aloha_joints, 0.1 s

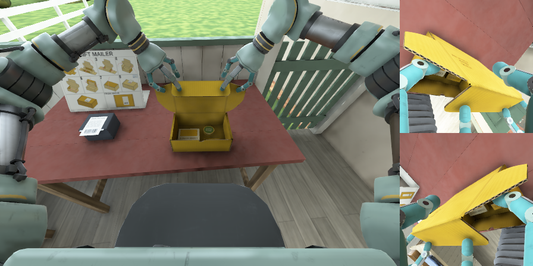R joints 107 34 -93 78 -89 87 -4, 597 -114 238, 14 47 -87, -90 -30 -31, 82, tips 0 -48 147, 45 21 147, -43 27 147. L joints 99 33 -79 80 -103 97 -2, 594 106 238, 15 -46 -88, 91 -29 31, 81, tips 0 48 147, 44 -21 146, -42 -27 147. Torso joints 258. Base. Head 0 49. Camera 101 0 512, 66 0 -75, 0 -100 0
[1.729, 0.577, -1.370, 1.388, -1.803, 1.694, -0.041, 0.57, 0.000, 0.048, 0.147, 0.044, -0.021, 0.146, -0.042, -0.027, 0.147, 1.861, 0.593, -1.618, 1.363, -1.561, 1.523, -0.071, 0.58, 0.000, -0.048, 0.147, 0.045, 0.021, 0.147, -0.043, 0.027, 0.147, 0.258, 0.000, 0.000, 0.000, 0.000, 0.851]

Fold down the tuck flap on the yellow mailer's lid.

[1.897, 0.465, -1.568, 1.343, -1.937, 1.862, -0.077, 0.56, 0.000, 0.048, 0.147, 0.045, -0.021, 0.147, -0.038, -0.028, 0.147, 2.011, 0.465, -1.785, 1.332, -1.707, 1.681, -0.072, 0.56, 0.000, -0.047, 0.147, 0.043, 0.023, 0.147, -0.039, 0.026, 0.147, 0.258, 0.000, 0.000, 0.000, 0.000, 0.849]
